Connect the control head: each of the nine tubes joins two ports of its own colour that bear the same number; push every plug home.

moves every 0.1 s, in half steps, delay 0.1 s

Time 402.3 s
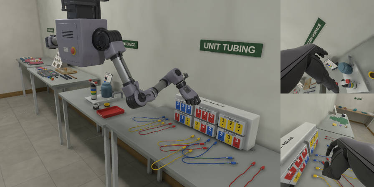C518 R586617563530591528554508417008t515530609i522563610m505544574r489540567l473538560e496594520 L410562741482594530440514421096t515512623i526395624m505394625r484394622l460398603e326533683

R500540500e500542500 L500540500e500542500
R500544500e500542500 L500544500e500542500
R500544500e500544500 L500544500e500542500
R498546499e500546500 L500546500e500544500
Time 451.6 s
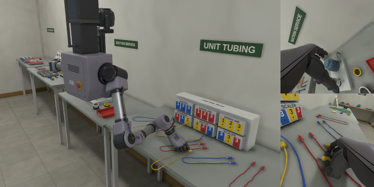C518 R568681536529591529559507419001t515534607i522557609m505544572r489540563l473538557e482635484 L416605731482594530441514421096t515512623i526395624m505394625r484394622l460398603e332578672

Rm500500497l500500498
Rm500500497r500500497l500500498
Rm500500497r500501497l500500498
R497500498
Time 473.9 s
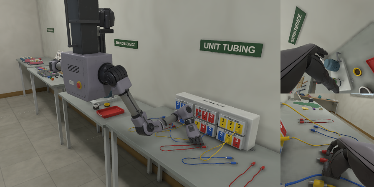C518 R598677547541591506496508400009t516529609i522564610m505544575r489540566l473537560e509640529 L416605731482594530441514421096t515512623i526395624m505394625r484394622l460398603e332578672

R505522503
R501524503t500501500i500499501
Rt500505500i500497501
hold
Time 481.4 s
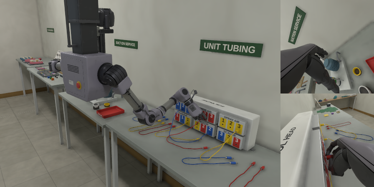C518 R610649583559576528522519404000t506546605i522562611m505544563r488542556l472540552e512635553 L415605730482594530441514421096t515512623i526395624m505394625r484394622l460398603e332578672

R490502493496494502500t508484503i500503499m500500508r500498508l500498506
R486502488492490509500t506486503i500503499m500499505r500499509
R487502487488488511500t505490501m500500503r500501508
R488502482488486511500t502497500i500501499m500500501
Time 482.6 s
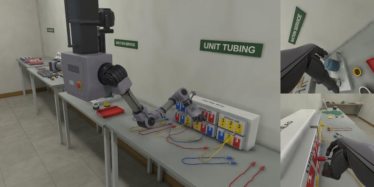C518 R605650577547585526533511406009t515529608i522563609m505543574r489540566l473537560e511638547 L415605731482594530441514421096t515512623i526395624m505394625r484394622l460398603e332578672

Rt500504500i499495500
Rt500503500i499495500
Rt500503500i499495500
Rt500503500i499495500
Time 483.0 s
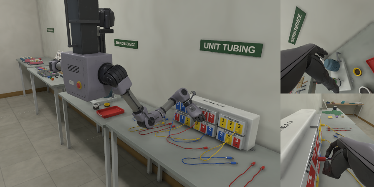C518 R605650577547585526533511406002t515533608i522556610m505543574r489540566l473537560e511638547 L415605731482594530441514421096t515512623i526395624m505394625r484394622l460398603e332578672

Rt500499500i500499500
Rt501505497i499494496m500500499r500500498l500501499
Rt502512494i499489492m500500497r500500497l500500497
Rt503517491i499485489r500500497
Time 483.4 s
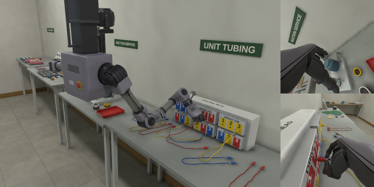C518 R605650577547585526533511406001t515533608i522555610m505543574r489540566l473538559e511638547 L415605731482594530441514421096t515512623i526395624m505394625r484394622l460398603e332578672

Rm500500497r500500497l500500497
Rt504518491i499484489m500500497r500500497l500500498
Rt503513494i499485491m500500497r500500497l500500498
Rm500500497r500500497l500500498
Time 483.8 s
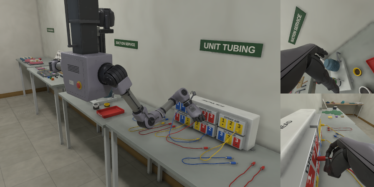C518 R605650577546585526533511406000t515540606i521552608m505544569r489540561l473537555e511638547 L415605731482594530441514421096t515512623i526395624m505394625r484394622l460398603e332578672

Rm500500497r500501497l500500498
hold
Rt503513494i499485490m500500497r500501498l500501498
hold
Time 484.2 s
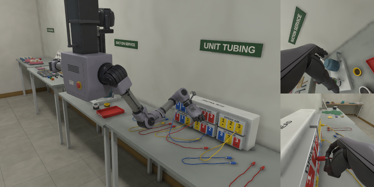C518 R605650577547585526533511406000t515539606i521551609m505544567r488541558l473537554e511638547 L415605731482594530441514421096t515512623i526395624m505394625r484394622l460398603e332578672

Rm500500497r500501498
hold
Rt503513493m500501498r500501499l500501499
R505492503t504513493i499486490r500501499
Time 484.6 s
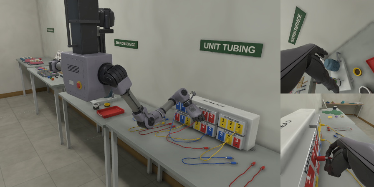C518 R605651577546585526533511406000t514542606i521549608m505544563r488542556l473538552e511638547 L415605730482594530441514421096t515512623i526395624m505394625r484394622l460398603e332578672

R505490503i499486490
R509488508l500501499
R514486514t504513493i499485489
R518484519
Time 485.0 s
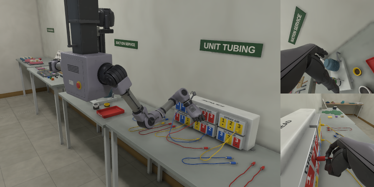C518 R605650577546585526533511406000t514543606i521549609m505545563r488543556l472540551e511638547 L415605730482594530441514421096t515512623i526395624m505394625r484394622l460398603e332578672

R522482524
R525482527
R528480531
hold
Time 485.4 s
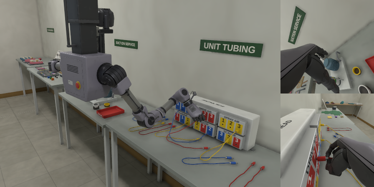C518 R605651577546585525532510406000t512545606i521549608m505545563r488543556l472540551e512636549 L414606730482594530441513421096t515512623i526395624m505394625r484394622l460398603e332578672

R528478531
hold
hold
R514490514t505509495i499486491m500500501r500500501l500500501
R512492511501500498500t504504498i499491495m500499505r500499504l500499503
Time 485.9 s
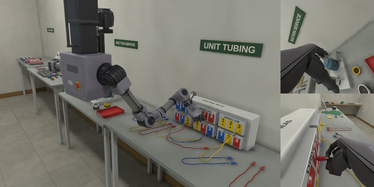C518 R605651577546585525532510406000t512546606i521550608m505545563r488543556l472540551e512636549 L414606729482594530441513421096t515512623i526395624m505394625r484394622l460398603e332578672

Rt503497501i500501500m500501507r500500507l500499506
Rt503493503i500504502m500499510r500498509l501498507
Rt504493503i500504502m500499509l500498506
Rt504494502i500503501m500500508
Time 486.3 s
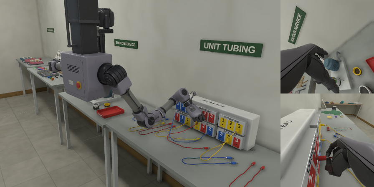C518 R605650577547585525531511406000t514542608i521553609m505544571r489541564l473538557e512637548 L415606730482594530441514421096t515512623i526395624m505394625r484394622l460398603e331578672

R514494512i500501501
Rm500501504
Ri500500501m500500501
Rt501506497i500495497m500500498r500500499l500500499
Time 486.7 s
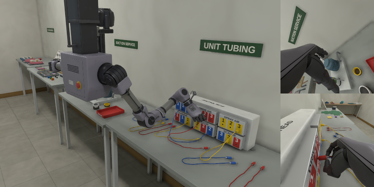C518 R606650578547585525531510406000t516537609i522556610m505544576r489540566l473537559e512637549 L415606730482594530441514421096t515512623i526395624m505394625r484394622l460398603e332578672

Rt501510495i499491495m500500497r500500498l500500498
R507496504t501507496i499493495
Rt501499499i500499498m500499499r500499500l500501500
R503496502t501492501i501505499m500499500r500500502l500500502
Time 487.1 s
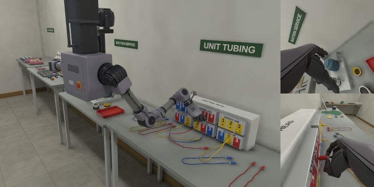C518 R606650578547585525531511406000t515538608i522557610m505544574r489540564l473537558e512637549 L415605730482594530441514421096t515512623i526395624m505394625r484394622l460398603e332578672

R502494501t501491501i501506500r500500502
R501492498500498500500t501492501i501506500
R499494497500496500500t500496500i500503500
R496496495499496502500t500499500
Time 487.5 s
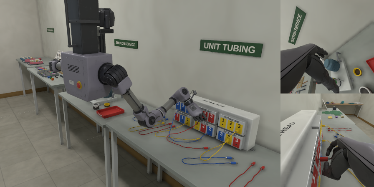C518 R606649578547585526532511406009t516529609i522564610m505543574r489540566l473537560e512637549 L416605731482594530441514421096t515512623i526395624m505394625r484394622l460398603e332578672

R498496496i500499500
Rt500501500
hold
hold
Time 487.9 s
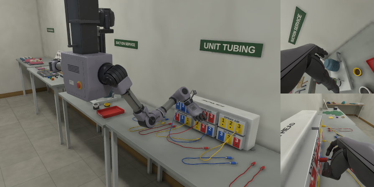C518 R606648578546585526534511406009t516529609i522563610m505543574r489540566l473537560e512637548 L416605731482594530441514421096t515512623i526395624m505394625r484394622l460398603e332578672

hold
hold
R493502496501500498500
R489506491t500501500i500498500
R491506492t500504500i500495500
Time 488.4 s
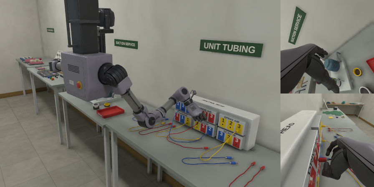C518 R605649577546585526534511406009t516529609i522563610m505543574r489540566l473537560e512637547 L416605731482594530441514421096t515512623i526395624m505394625r484394622l460398603e332578672

hold
Rt500504500i500495500
Rt500503500i500495500
Rt500503500i500495500
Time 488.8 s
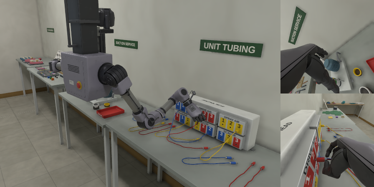C518 R605649576546585526534511406002t516533609i522558610m505543574r489540566l473537560e511638546 L416605731482594530441514421096t515512623i526395624m505394625r484394622l460398603e332578672

Rt500503500i500495500
Rt500504500i500495500
Rt500504500
Rt501502498i500497498
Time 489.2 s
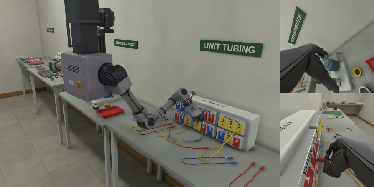C518 R605649576546585526534511406000t515536609i521552610m505543574r489540566l473537560e511638546 L415605731482594530441514421096t515512623i526395624m505394625r484394622l460398603e332578672

Rt501509494i499491493m500500498r500500498l500500498
Rt503514491i499486489m500500497r500500497
Rt503517490i499485489m500500497l500500497
Rt504518490i499484488m500500497r500500497
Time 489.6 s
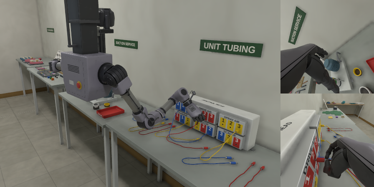C518 R605649576546585526534511406000t515536609i521552610m505543572r489540564l473537558e511638546 L415605731482594530441514421096t515512623i526395624m505394625r484394622l460398603e332578672

Rm500500497r500500497l500500498
Rm500500497l500500498
Rt505518490m500500497r500500497l500500498
Rt505517490i499485489l500500498
Rt504512493i499490493m500500501r500501500l500501500
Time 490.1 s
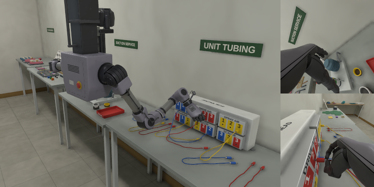C518 R605649576546585526534511406000t513537609i521551609m505543567r489540560l473537555e511638546 L415605731482594530441514421096t515512623i526395624m505394625r484394622l460398603e332578672

Rt503502497i500502498m500500504r500500504l500500503
Rt503495500i501510500m500500506r500499506l500500505
Rt502493500i501511500m500500506r500499506
Rt502493501i501510501
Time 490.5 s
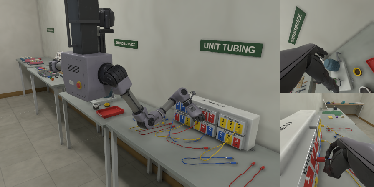C518 R605649576546585526534511406000t515536608i522556609m505543572r489540564l473537558e511638546 L415605731482594530441514421096t515512623i526395624m505394625r484394622l460398603e332578672

Rt500497500i500504501l500500501
Ri500500501
Ri500499500
hold
R502502501t500503500i500498500
Rt500505500i500495500
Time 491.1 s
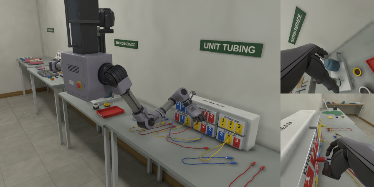C518 R605649576546585526534511406006t516531608i522562609m505543575r489540566l473537560e511638546 L415605731482594530441514421096t515512623i526395624m505394625r484394622l460398603e332578672

hold
Ri500495500
Rt500497500i500495500
Ri500495500
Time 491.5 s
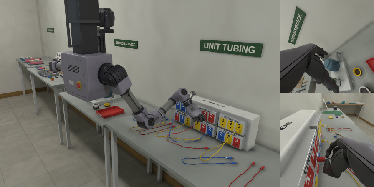C518 R605649576546585526534511406000t516536608i522556610m505543575r489540566l473537560e511638546 L415605731482594530441514421096t515512623i526395624m505394625r484394622l460398603e332578672

Ri500495500
Rt501503499i500498498m500500499
Rt501509497i500495496m500500497r500500497l500500498
Rt501509497
